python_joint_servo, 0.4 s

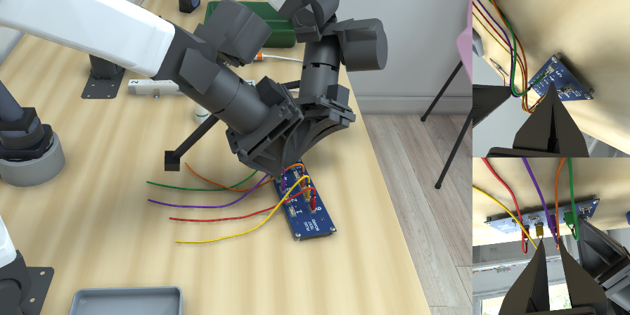R joints 41 3 123 13 110 22, 384 -71 64, 68 15 -71, -21 98 0, 19. L joints 28 41 78 42 44 -16, 413 -18 28, -14 -73 -66, 74 37 -57, 0. Camera 329 -578 514, 1 76 -65, 100 0 1
right.servo_j([0.723, 0.060, 2.141, 0.230, 1.919, 0.378])
right.gripper.move(0.019)
left.servo_j([0.494, 0.724, 1.366, 0.728, 0.776, -0.273])
left.gripper.move(0.000)

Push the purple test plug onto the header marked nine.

right.servo_j([0.723, 0.078, 2.173, 0.186, 1.919, 0.378])
left.servo_j([0.493, 0.734, 1.378, 0.715, 0.777, -0.280])
